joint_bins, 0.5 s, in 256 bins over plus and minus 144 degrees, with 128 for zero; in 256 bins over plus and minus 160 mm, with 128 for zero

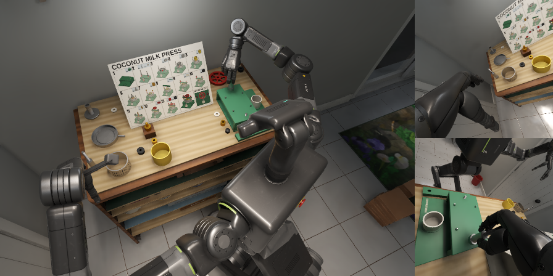R joints 93 56 -77 64 123 -111 -97, 457 -376 154, 0 2 -100, -44 90 2, 13, tips 15 34 124, 24 62 125, 6 63 125, -10 43 56, -22 42 51. L joints 125 80 -78 112 97 -95 24, 372 368 320, 0 0 -100, -98 18 0, 96, tips 15 12 123, 21 -106 124, 4 -106 125, -13 -107 122, -28 -104 102. Torso joints 291. Base. Camera -60 351 977, 37 -41 -83, -72 -69 1

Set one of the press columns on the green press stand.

128 139 127 142 128 148 155 0 128 128 128 127 128 128 128 127 127 128 128 128 128 128 128 128 128 128 128 128 128 128 255 128 128 128 128 128 128 128 128 128 128 128 128 128 128 128 127 128 128 128
